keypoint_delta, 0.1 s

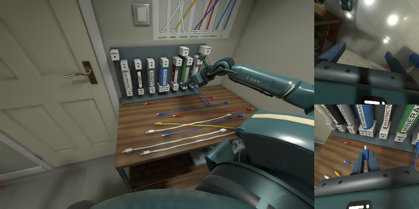R 164 275 546, -51 65 56, 75 1 67, 15. L -466 249 -72, 0 100 0, -83 1 -55, 110. Base. Head -34 38. Camera 459, 0 61 79, 100 0 0

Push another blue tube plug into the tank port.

R538468500523500522503500500 L500500500 B500500500
